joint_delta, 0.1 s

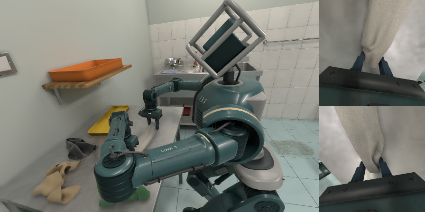R joints 81 36 -80 112 85 -97 -5, 405 -109 834, 0 1 -100, 99 -16 0, 38. L joints 94 40 -96 105 92 -86 -34, 447 149 835, 1 0 -100, -99 15 -1, 39. Torso joints 270. Base. Camera 121 606 1330, 28 -86 -42, -96 -26 -10

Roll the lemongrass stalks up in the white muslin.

R500500500500500500500498 L500500500500500500500498 B500500500
